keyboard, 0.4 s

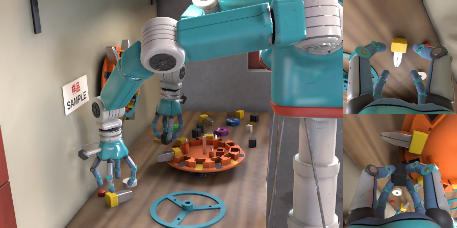R -37 489 1372, -12 99 -1, 22 2 -97, 28, tips 0 -20 123, 23 0 122, 0 22 122, -22 0 123. L -180 528 1122, 0 100 0, -100 0 6, 67, tips 0 40 124, 41 0 123, 0 -40 123, -41 0 123. Base. Camera 592, -1 29 96, 100 5 0

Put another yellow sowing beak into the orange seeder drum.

R> d25 f3 s13 q17 l1 x15
